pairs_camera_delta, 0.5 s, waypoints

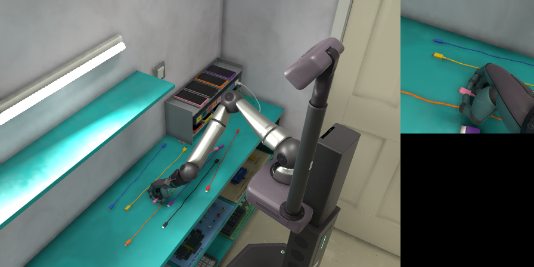R -197 302 1769, -25 90 35, -80 -40 46, 2, tips 18 33 106, 18 58 108, 7 43 74, -10 40 66, -21 39 59. Base. Camera 2165, 1 -77 -64

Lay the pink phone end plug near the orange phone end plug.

position x=-8 y=-11 z=-15 rotation rx=+0.0 ry=+0.1 rz=-0.1 grip=-2 thumb thumb_x=+0 thumb_y=+8 thumb_z=-4 index index_x=+1 index_y=-7 index_z=-3 middle middle_x=+0 middle_y=+0 middle_z=-5 ring ring_x=+0 ring_y=+0 ring_z=-6 little little_x=+2 little_y=+0 little_z=-5 | base forward=+0 left=+0 turn_left=+0.0
